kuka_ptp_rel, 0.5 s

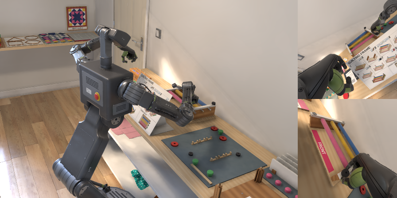R joints 55 27 -52 82 41 -70 25, 612 -126 926, 0 0 -100, 96 30 0, 15, tips 17 26 125, 15 67 125, 7 45 70, -10 41 62, -22 41 56. L joints 83 73 -49 126 87 -89 37, 400 269 1168, 0 -1 -100, -96 27 0, 16, tips 17 -26 107, 17 -69 108, 6 -44 74, -10 -40 66, -22 -39 60. Torso joints 461. Base. Camera -839 -1244 1857, 62 65 -44, 74 -67 6

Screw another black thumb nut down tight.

R: PTP_REL {A1 -0.01, A2 -0.04, A3 0.00, A4 -0.12, A5 0.00, A6 0.07, A7 -0.05}
R: GRIP(7.1)
R: SET_thumb({thumb_x -19.2, thumb_y 8.5, thumb_z 0.2})
R: SET_index({index_x 17.4, index_y -9.0, index_z 0.2})
L: PTP_REL {A1 0.01, A2 -0.08, A3 -0.03, A4 -0.04, A5 -0.04, A6 -0.03, A7 0.02}
